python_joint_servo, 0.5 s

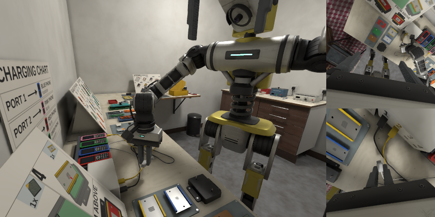R joints 42 29 -52 92 49 -99 17, 451 -160 60, 0 0 -100, 48 -88 0, 15. L joints 128 16 -104 75 -54 98 -123, 449 57 447, 0 0 -100, 0 -100 0, 110. Torso joints 476. Base. Camera 736 181 380, -71 -65 -28, -68 73 2
right.servo_j([0.732, 0.505, -0.903, 1.599, 0.859, -1.719, 0.289])
right.gripper.move(0.015)
left.servo_j([2.239, 0.284, -1.811, 1.317, -0.946, 1.702, -2.144])
left.gripper.move(0.110)
torso.move(0.476)
base.move(0.000, 0.000, 0.000)

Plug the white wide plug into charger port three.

right.servo_j([0.708, 0.412, -0.737, 1.427, 0.734, -1.743, 0.916])
right.gripper.move(0.000)
